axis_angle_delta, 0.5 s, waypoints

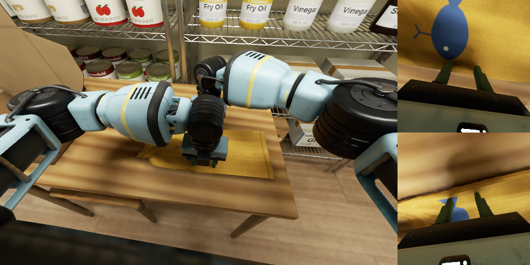R 575 33 836, -9 0 -100, 2 -100 0, 49. L 439 27 832, 9 0 -100, 1 -100 0, 50. Base. Head 8 50. Camera 207 11 1253, 64 9 -77, 14 -99 0

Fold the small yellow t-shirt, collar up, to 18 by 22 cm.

right position: 0.0 0.0 -1.4; rotation: -0.23 -0.18 0.96 0.1
left position: 0.1 0.0 -1.4; rotation: -0.32 -0.02 0.95 0.1
base: 0.0 0.0 0.0
